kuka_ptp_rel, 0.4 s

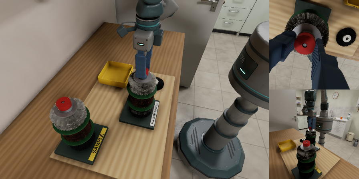R joints -20 44 88 0 49 -148, 613 211 1103, -1 -1 -100, -20 -98 1, 34. Torso joints 387. Camera 604 626 1443, 7 -67 -74, -99 -11 1

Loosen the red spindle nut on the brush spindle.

PTP_REL {A1 0.08, A2 0.57, A3 -1.17, A4 -0.44, A5 0.68, A6 -17.59}
GRIP(0.3)
